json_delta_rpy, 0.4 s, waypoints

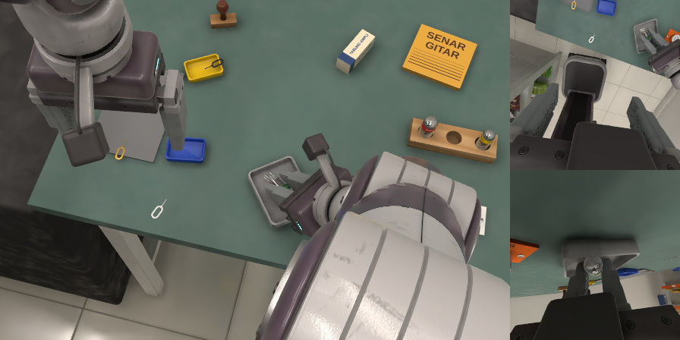R 498 -203 25, 47 53 -70, -74 67 1, 21. L 412 -43 331, 0 0 -100, 0 -100 0, 94. Camera 149 -190 821, 42 3 -91, 8 -100 0

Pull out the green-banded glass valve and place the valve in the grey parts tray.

{"right": {"position": {"x": 0.1, "y": 0.0, "z": 0.1}, "rotation": {"roll": 0.1, "pitch": 0.0, "yaw": -0.7}, "grip": 0.33}, "left": {"position": {"x": 0.0, "y": 0.2, "z": -0.2}, "rotation": {"roll": -0.1, "pitch": 0.0, "yaw": 0.0}}}
